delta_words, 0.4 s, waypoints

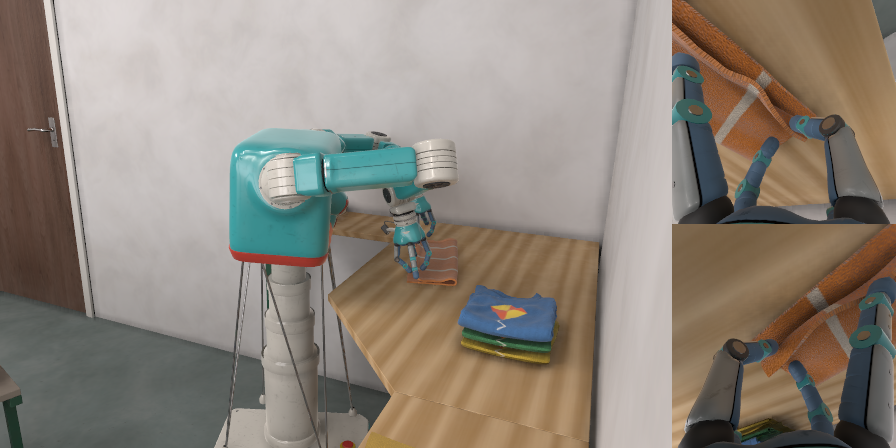R 217 529 1399, 24 97 -6, 96 -25 -10, 20, tips 0 -17 123, 92 0 112, 0 16 123, -93 0 111. L 281 527 1695, 24 97 -4, -92 24 30, 20, tips 0 17 123, 92 0 112, 0 -16 123, -93 0 111. Base. Camera 564, 0 28 96, 100 0 0

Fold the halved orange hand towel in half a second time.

R left 19 up 12 away 4 tipaway 1 tipleft 3 open 13t500493500i505500495m500507500r497500497 L left 19 up 11 away 4 tipaway 1 tipleft 3 open 12t500507500i504500497m500493500r497500498 B500500500
